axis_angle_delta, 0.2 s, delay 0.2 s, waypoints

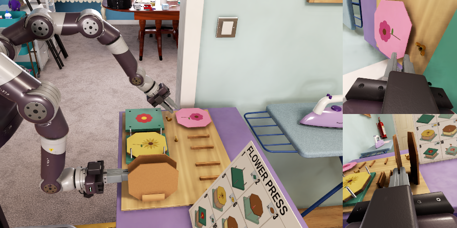R 491 -175 82, 100 3 1, 3 -100 0, 3. L 678 264 52, 69 3 -72, -72 -3 -69, 17. Base. Camera 539 -850 739, 10 84 -54, 99 -10 4

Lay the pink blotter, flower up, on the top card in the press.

right position: 0.0 0.0 2.0; rotation: 0.86 -0.02 0.51 0.3; gripper: 0.0
left position: 0.0 0.0 0.0; rotation: -0.33 -0.93 0.18 0.3; gripper: 1.6
base: 0.0 0.0 0.0
